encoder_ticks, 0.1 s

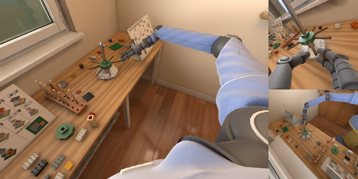R joints 74 53 -83 75 -45 43 160, 916 -283 113, 13 87 -48, 84 -36 -41, 18, tips 0 -21 177, 15 20 178, -15 19 178. Torso joints 587. Base. Camera 128 -39 689, 59 -26 -76, -40 -91 0
2888,2652,1108,2904,1534,2541,3871,18,0,-21,177,15,20,178,-15,19,178,587,0,0,2048

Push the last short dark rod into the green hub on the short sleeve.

2912,2675,1105,2959,1529,2517,3816,18,0,-22,177,15,20,178,-15,19,178,587,0,0,2048
